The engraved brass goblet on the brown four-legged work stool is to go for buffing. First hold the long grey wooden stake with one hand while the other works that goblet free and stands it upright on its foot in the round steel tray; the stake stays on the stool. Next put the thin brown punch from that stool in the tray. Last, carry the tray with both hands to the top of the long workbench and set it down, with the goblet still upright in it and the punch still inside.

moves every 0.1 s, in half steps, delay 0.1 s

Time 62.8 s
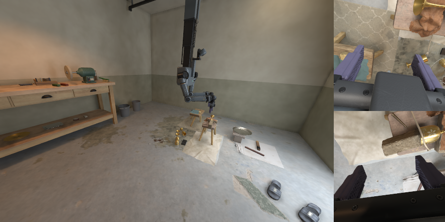C521 R669648640500600500554500584094e580603651 L699655734500600500446500416094e611607754

hold
B500499501
B501497505
B503494510
B504491515
B505488519
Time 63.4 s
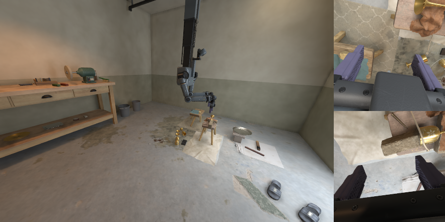C521 R670648641500600500553500585094e581603649 L698655735500600500447500415094e610607753

B507484524
B508481529
B509479533
B510477537
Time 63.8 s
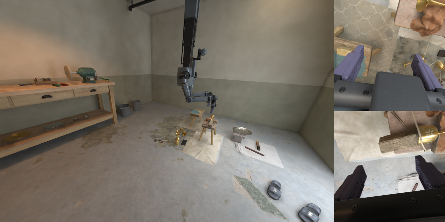C521 R674648640500600500547500588094e584603643 L695655736500600500453500412094e606607748

B512474542
B513471546
B514469550
B515467553
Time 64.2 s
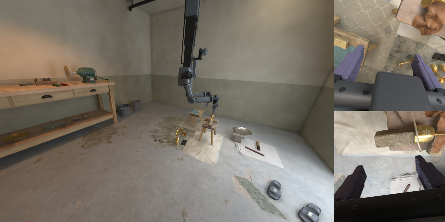C521 R680648641500600500535500594094e591603632 L689655739500600500465500406094e599607739

B516465557
B518462561
B519460564
B520458567
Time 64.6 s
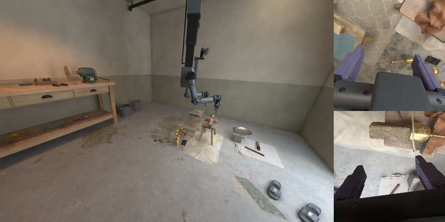C521 R689648643500600500518500598094e603602618 L680655741500600500482500402094e592607725

B520457570
B521456572
B522454574
B523452577
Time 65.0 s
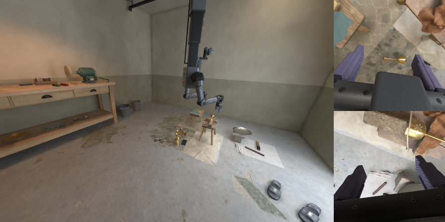C521 R699648647500600500496500600094e620602604 L669655741500600500504500400094e586607707

B524451579
B524451580
B525450581
B525449582
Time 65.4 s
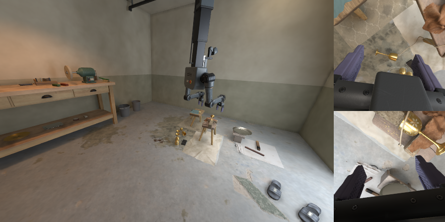C521 R709648655500600500472500596094e643602594 L657655738500600500528500404094e585607685

B525449583
B525449584
B526448584
B526448584
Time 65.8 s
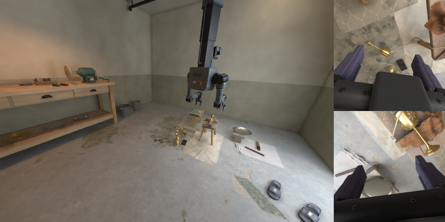C521 R717648665500600500448500586094e669602590 L646655732500600500552500415094e590607662

B525449584
B525449583
B525450582
B525450581
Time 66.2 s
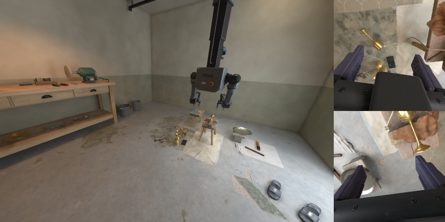C521 R722648678500600500428500569094e696602592 L636655724500600500572500431094e600607642

B524451580
B523452578
B522453576
B522454574
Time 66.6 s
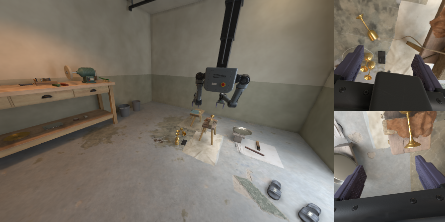C521 R724648690500600500413500549094e720602601 L629655714500600500587500451094e615607625

B521456571
B520458568
B520459566
B519461563
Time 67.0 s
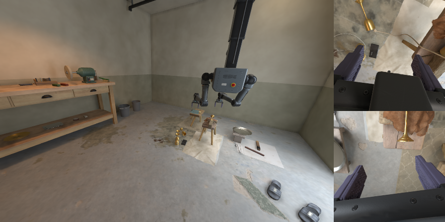C521 R723648702500600500404500528094e739602613 L625655703500600500596500472094e631607614

B517463559
B516465556
B515468552
B513470549
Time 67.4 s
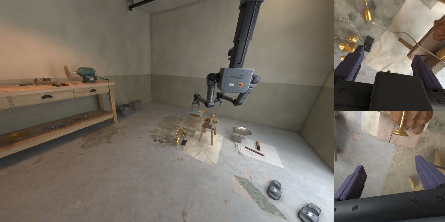C521 R721648711500600500400500510094e752602627 L624655694500600500600500490094e646607607

B512472545
B511475540
B510478535
B509480531
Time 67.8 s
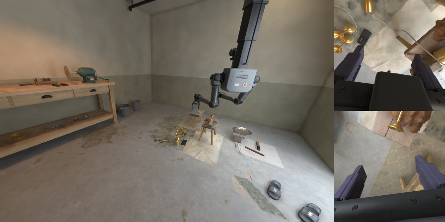C521 R717648717500600500400500496094e760602639 L624655687500600500600500504094e658607604

B507483527
B506486522
B505489518
B503492513
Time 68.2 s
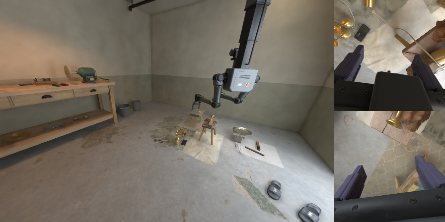C521 R715648721500600500401500487094e765602646 L624655683500600500599500513094e666607603

B502495508
hold
hold
hold
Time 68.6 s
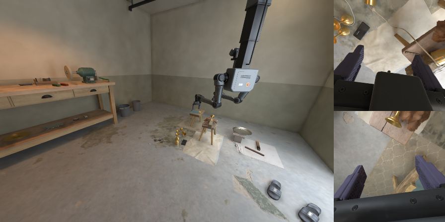C521 R714648722500600500401500484094e766603649 L625655682500600500599500516094e668607603

R495494491506506501460 L503498488506504507486
R492488485512514503460 L511496476512508517500
R490486473518522504460 L519494458518512524500
R487482467522526504500 L524492449522516528500
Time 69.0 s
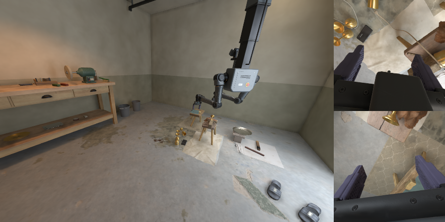C521 R712647721499600505401499490094e768603647 L625654680494600504599506513094e667606595

R485482471520522505500 L526492453520518523500
R485488480515516505460 L526494464515516511500
R487488490514514504460 L526494472510514507500
R493488490512514503472 L531496472508514506500
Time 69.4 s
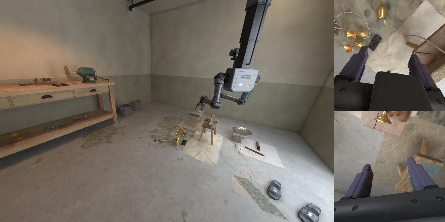C521 R709643714498598520400497506058e779605646 L631653669479596519598521503080e646597569

R493488486512514503500 L530498470508514506500e372432482
R488488479514516504500 L532498460507514503500e368426505
R481486469517520506500 L547500447507520499500e381424519
R478482463519524507500 L562500438506524496500e396432540
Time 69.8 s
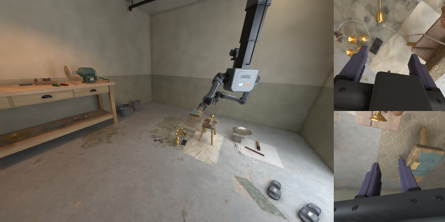C521 R708640711498595530402493517030e786604651 L638652662477593527596526494080e617581565

R474484448518528508500 L572502426504526491500e426444532
R461490427516532512500 L584504415501530483500e463452498
R453504416507528510500 L591504410500530476500e478456481
R449524419490514507500 L586504414500528471500
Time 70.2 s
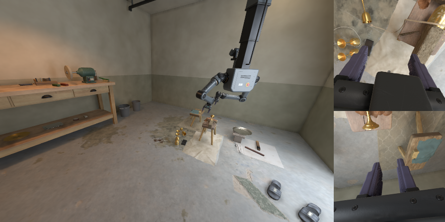C521 R701637699500590544409482536030e790597666 L654652646490593534595519474080e601568569

R454530432481504502500 L571504434498522475500
R467524453482498500500 L552502454498516481500
R484516477487496500500 L533502476500510487500
R496508494 L517502492
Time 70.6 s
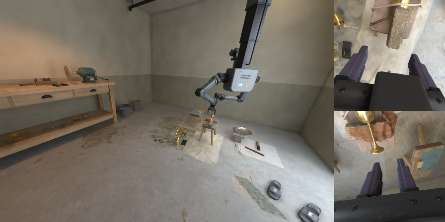C521 R691642684500594535411484543030e781600661 L669653631513593534591503458080e597562567

hold
L500500500
hold
R500504500 L500504500
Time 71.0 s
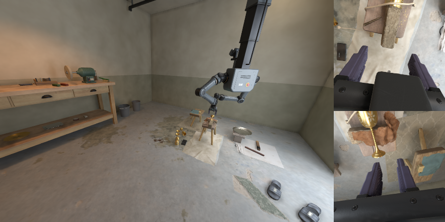C521 R691643683500595533411485543030e780601658 L672653630516593534590500457080e597561567

R500514500e502514501 L500514500e498514504
R502530501e502530501 L500530500e498530504
R502542501e502540501 L499542502e500542500
R500550500e501542498 L500550500e503546499
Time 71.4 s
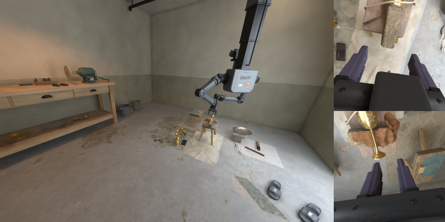C521 R691647684500594533411485543030e780605658 L671657630516593534590500457080e597564568

R500550500e501542498 L500548500e503544499
R500542500e500540500 L500542500e500540500
R500538500e500540500 L500540500e500540500
R500538500e500540500 L500538500e500540500
